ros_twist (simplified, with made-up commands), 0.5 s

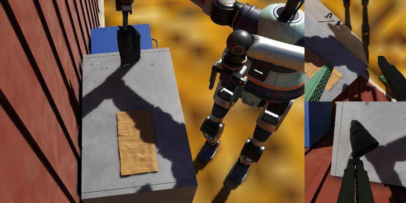R 264 -583 244, 7 -7 -100, 68 73 -1, 2. L 408 -41 344, 0 0 -100, 0 100 0, 80. Camera 1048 126 1178, -46 -33 -82, -58 81 0

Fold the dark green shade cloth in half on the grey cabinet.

right_twist: {linear: {x: -0.023, y: -0.019, z: -0.002}, angular: {x: 0.00, y: 0.00, z: 0.00}}
right_gripper: {position: 0.000}
left_twist: {linear: {x: 0.000, y: 0.000, z: 0.000}, angular: {x: 0.00, y: 0.00, z: 0.00}}
left_gripper: {position: 0.080}
